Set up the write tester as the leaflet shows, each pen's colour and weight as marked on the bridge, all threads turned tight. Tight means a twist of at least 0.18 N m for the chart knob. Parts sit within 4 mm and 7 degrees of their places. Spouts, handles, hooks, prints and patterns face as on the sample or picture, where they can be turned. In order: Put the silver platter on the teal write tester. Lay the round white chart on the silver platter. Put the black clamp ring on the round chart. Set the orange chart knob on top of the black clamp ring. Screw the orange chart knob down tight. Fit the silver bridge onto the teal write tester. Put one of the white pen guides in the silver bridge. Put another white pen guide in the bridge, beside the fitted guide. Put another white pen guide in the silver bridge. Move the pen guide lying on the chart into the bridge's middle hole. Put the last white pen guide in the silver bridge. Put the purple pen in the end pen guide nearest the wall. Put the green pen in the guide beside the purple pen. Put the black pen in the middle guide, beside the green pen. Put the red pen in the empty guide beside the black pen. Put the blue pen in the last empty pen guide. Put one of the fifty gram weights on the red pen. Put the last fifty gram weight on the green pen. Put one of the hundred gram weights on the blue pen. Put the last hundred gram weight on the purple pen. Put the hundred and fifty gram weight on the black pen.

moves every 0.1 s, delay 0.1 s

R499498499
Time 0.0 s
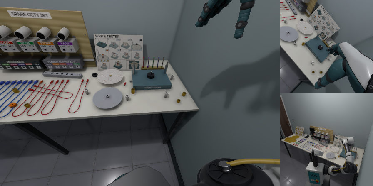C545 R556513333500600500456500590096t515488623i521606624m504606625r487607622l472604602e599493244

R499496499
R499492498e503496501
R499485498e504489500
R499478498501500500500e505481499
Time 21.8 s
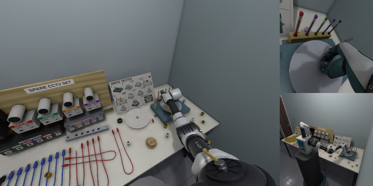C538 R573661416500600502540498592013t515533624i524561626m507561625r490543556l478542551e558610311

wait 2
R500498498t500509497i499495498m499495498
Rt500501500i500499500m500499500
R500497498t500498500i500502500m500502500
Rt500496500i500504500m501504500
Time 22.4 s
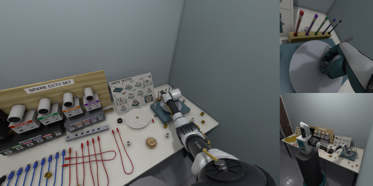C538 R573661416500600502540498592016t515531625i524562626m506562626r490543556l478542551e558610312

Rt500493499i500508499m500508499r500499502l500499501
Rm500506500r500496504l501497503
Rt500496500i500504500r500499505l501498505
Rt500499500r500499503
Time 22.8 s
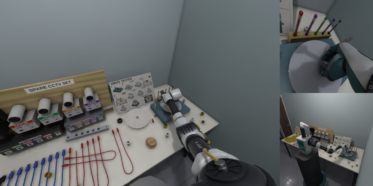C538 R573661416500600502540498592030t515525624i524570625m507569625r490541559l479539554e557610312

Ri500499500r500500506l500500502
Rl500500502
Rr500499504
Rr500500502
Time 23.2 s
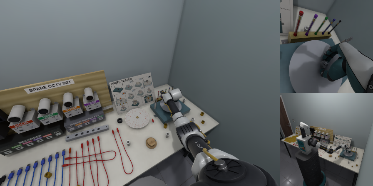C538 R573661416500600502540498592030t515525624i524569625m507569626r490540565l478539557e557610312

R499493499500501500500t500504500i500496500m500494499l501500503
R499484499499502501500
R498476497499505504500i500496500m500495500
R495474492498510509500t500503500i500496500m500496500
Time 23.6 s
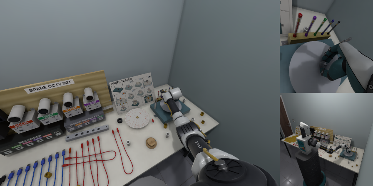C538 R573657416499600501542500591021t515528624i524565625m507564625r490540566l479539560e558609312

R490480486496514513500t500503500i500496500
R486488482495515514500t500503500
R484496480495516514500t500501500i499499500
R483501479496516514500t500507498i499497499m500496499r500500498l500500498
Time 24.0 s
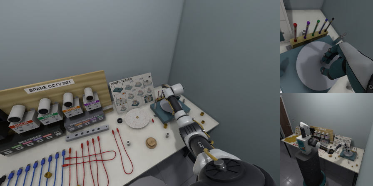C538 R567652411481598498558513581015t515531624i524561625m507561625r490540566l479539560e562610310

R483504479496516514500t500502500i500499500m500499500r500499500l500500499
R483505479496515514500t500508498i500496499m499496499r500500498l500500498
R483505479495515514500t500496501i500502501m500502501r500500501l500500501
R483505478495516514500t500498501i500502501
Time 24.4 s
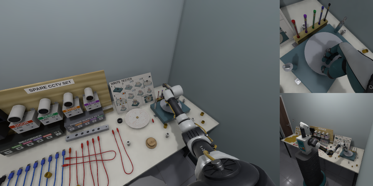C538 R560654403463593499569528566007t515536623i523559625m506558624r490540565l479539558e565613306

R482505478495516514500
R482506478496516514500
R482506479496515514500m500501500
R483506478496515514500
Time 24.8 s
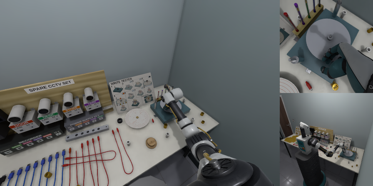C538 R553657395447585503575545549014t515533624i524561626m507561625r490540566l479539560e569616300

R483506478496515514500
R483506478495516514500
R482506478495516515500
R482506478495516515500
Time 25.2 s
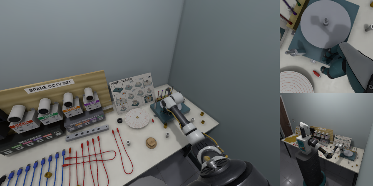C538 R546659388434574512573561530014t515533624i524561626m506561625r490540566l479539560e574617294

R482507478496515514500
R482507478496515514500
R481506479496515514500
R481506479496515514500
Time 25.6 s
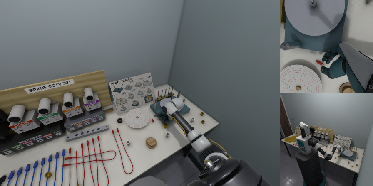C538 R539662380424561523565575512014t515533624i524561626m506561625r490540566l479539560e579618287

R481507478496516514500
R481508478495516514500
R481509479495516514500
R480511482496515514500
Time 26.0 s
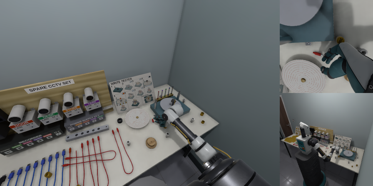C538 R531665373420549536550586495014t515533624i524561626m506561625r490540566l479539560e582620279

R481514485496514513500
R483516490496513512500
R487515494497511510500
R491513499498509508500
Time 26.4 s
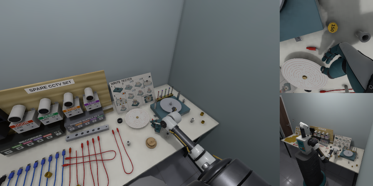C538 R525671369421538548534593483014t515533624i524561626m506561625r490540566l479539560e579624273

R495508500
R497503500499502502500
hold
R499499500500500500500
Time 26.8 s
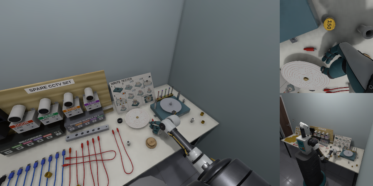C538 R524673370422535551529594480014t515533624i524561626m506561625r490540566l479539560e577625272

hold
R498499501
R493499505
R486501510
R483501512
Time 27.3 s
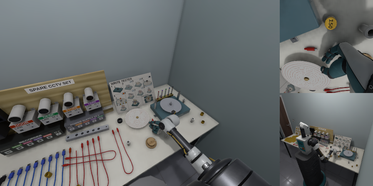C538 R522673372422535551529594481014t515533624i524561626m506561625r490540566l479539560e574627273

R484500510
R490499506
R495499502
hold
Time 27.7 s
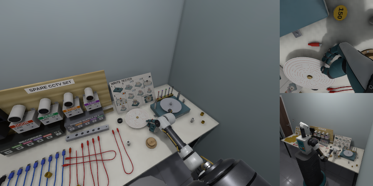C538 R518674374422535551529594481014t515533624i524561626m506561625r490540566l479539560e568629275

Rt500505500i500494500m500495500
hold
Rt500505500i500493499m500495500
Rt500505500i500493499m500495500
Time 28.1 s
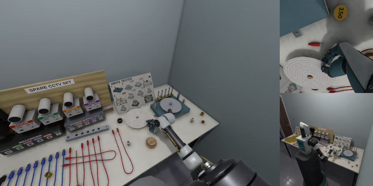C538 R518674374422535551529594481004t515537624i524556626m506557625r490540566l479539560e568629276

Rt500504500m500495500
Rt500505500m500495500
Rt500505498i499498499m500499499
Rt501510496i498496498m499497497r500500497l500500498
Rt501515494i498494497m499495496l501500497
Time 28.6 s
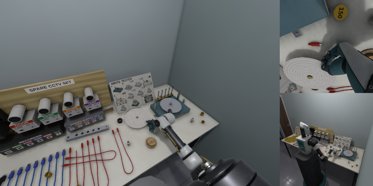C538 R518674374422535551529594481000t515539625i524553626m507553626r490540566l479539559e568629276

Rt501513495r500500497
Rt501513495i499492497m500494497r500500497l501501497
Rr500500497
Rr500500497l500500498
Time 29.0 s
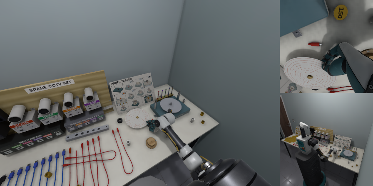C538 R518674374422535551529594481000t515541624i524553625m506553625r490540562l479540556e568629275

Rr500500497l500500498
hold
Rr500501497l500501498
R499499500
R499499501
Rt502513495i497493497r499501499l500501499
